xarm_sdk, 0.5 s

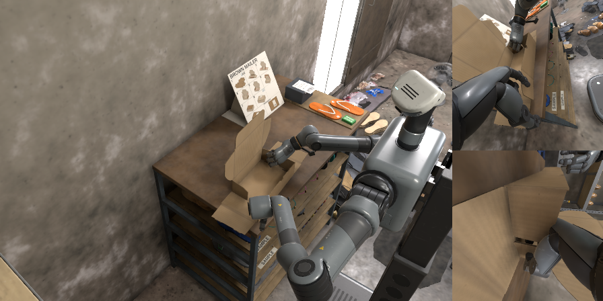R 566 -115 23, 78 4 -63, -6 100 -1, 0, tips 12 31 107, 24 45 104, 6 46 64, -14 43 56. L 389 213 74, 0 0 -100, -50 87 0, 46, tips 17 -4 122, 27 -89 124, 6 -44 75, -13 -40 67. Base. Camera -35 1011 1249, 44 -59 -68, -80 -59 0
right.set_servo_cartesian([565.7, -115.1, 23.3, -179.4, 51.2, -176.3])
right.set_gripper_position(0)
right.move_thumb(12.3, 31.1, 107.5)
right.move_index(23.9, 45.4, 104.3)
right.move_middle(5.6, 45.5, 64.3)
right.move_ring(-13.6, 43.4, 55.7)
left.set_servo_cartesian([389.4, 213.4, 73.5, -179.8, 0.1, -150.1])
left.set_gripper_position(409)
left.move_thumb(16.5, -3.7, 122.1)
left.move_index(27.4, -89.0, 123.7)
left.move_middle(5.6, -43.9, 74.7)
left.move_ring(-13.1, -40.4, 66.7)
base.move(0.0, 0.0, 0.0)

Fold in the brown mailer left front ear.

right.set_servo_cartesian([566.9, -116.8, 6.6, -179.6, 52.2, -175.8])
right.move_thumb(19.1, 49.6, 99.4)
right.move_index(22.9, 36.9, 98.9)
right.move_middle(5.6, 45.3, 63.9)
right.move_ring(-13.5, 43.0, 56.3)
left.set_servo_cartesian([448.4, 192.4, 45.5, -180.1, -0.1, -134.8])
left.set_gripper_position(408)
left.move_thumb(16.8, -4.4, 122.1)
left.move_index(27.8, -88.8, 123.8)
left.move_middle(5.6, -43.9, 74.8)
left.move_ring(-13.2, -40.4, 66.8)
